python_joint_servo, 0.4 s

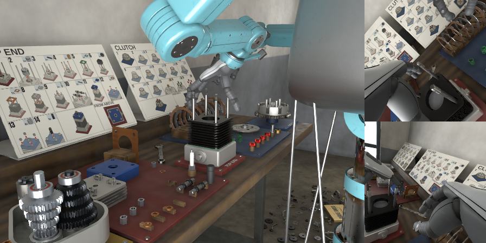R joints 48 8 -28 52 78 -75 -41, 515 -29 210, -32 39 -86, 52 84 19, 21, tips 15 29 125, 21 65 125, 4 65 125. L joints 45 27 -80 111 11 -97 94, 406 104 156, -1 1 -100, -95 -33 0, 96, tips 15 26 115, 21 -119 116, 4 -119 118. Torso joints 467. Base. Camera -312 704 340, 80 -55 -23, -57 -82 -1
right.servo_j([0.835, 0.133, -0.496, 0.901, 1.356, -1.303, -0.718])
right.gripper.move(0.021)
right.move_thumb(0.015, 0.029, 0.125)
right.move_index(0.021, 0.065, 0.125)
right.move_middle(0.004, 0.065, 0.125)
left.servo_j([0.792, 0.470, -1.389, 1.932, 0.188, -1.699, 1.647])
left.gripper.move(0.096)
left.move_thumb(0.015, 0.026, 0.115)
left.move_index(0.021, -0.119, 0.116)
left.move_middle(0.004, -0.119, 0.118)
torso.move(0.467)
base.move(0.000, 0.000, 0.000)

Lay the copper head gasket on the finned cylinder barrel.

right.servo_j([0.835, 0.134, -0.496, 0.904, 1.356, -1.304, -0.715])
right.move_thumb(0.016, 0.029, 0.124)
left.servo_j([0.911, 0.558, -1.277, 2.065, 0.355, -1.795, 1.563])
left.move_thumb(0.015, 0.014, 0.122)
left.move_index(0.021, -0.098, 0.125)
left.move_middle(0.004, -0.099, 0.125)
